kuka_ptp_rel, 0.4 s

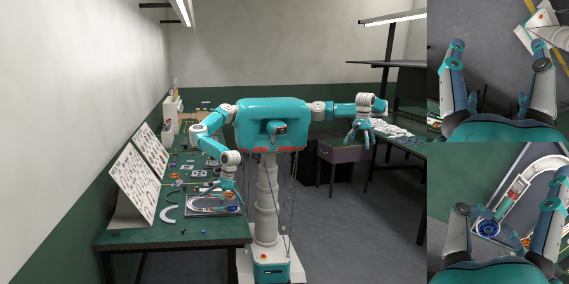R joints 69 48 -68 70 -107 90 44, 560 -340 866, 0 -19 -98, -99 15 -3, 24, tips 0 -19 111, 96 0 109, 0 19 111, -96 0 109. L joints 65 81 -39 114 -78 106 -40, 394 359 1071, 0 0 -100, 0 -100 0, 126, tips 0 73 123, 73 0 123, 0 -73 123, -73 0 123. Torso joints 438. Base. Camera 1736 -408 1516, -95 3 -30, 4 100 -2

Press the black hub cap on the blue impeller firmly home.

R: PTP_REL {A1 1.81, A2 -4.13, A3 -3.50, A4 4.54, A5 -3.25, A6 2.98, A7 0.91}
R: GRIP(22.0)
R: SET_middle({middle_x 0.0, middle_y -1.4, middle_z -0.1})
L: PTP_REL {A1 0.07, A2 -0.07, A3 -0.02, A4 0.01, A5 0.00, A6 0.05, A7 0.08}
